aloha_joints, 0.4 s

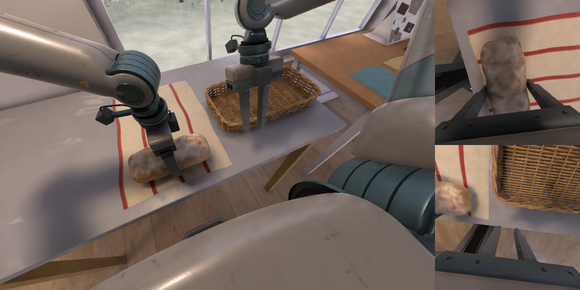R joints 132 49 -124 132 -51 80 -112, 351 -245 112, -34 0 -94, 0 -100 0, 38. L joints 114 14 -106 129 -77 68 19, 389 3 40, 0 1 -100, 100 -1 0, 105. Torso joints 600. Base. Camera 120 -31 453, 51 -22 -83, -40 -92 0
[1.991, 0.239, -1.854, 2.256, -1.352, 1.191, 0.331, 0.82, 2.308, 0.850, -2.162, 2.308, -0.886, 1.392, -1.959, 0.30, 0.600, 0.000, 0.000, 0.000]

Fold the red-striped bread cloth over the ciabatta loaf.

[1.962, 0.223, -1.883, 2.262, -1.403, 1.168, 0.367, 1.00, 2.306, 0.849, -2.162, 2.309, -0.885, 1.388, -1.958, 0.30, 0.600, 0.000, 0.000, 0.000]
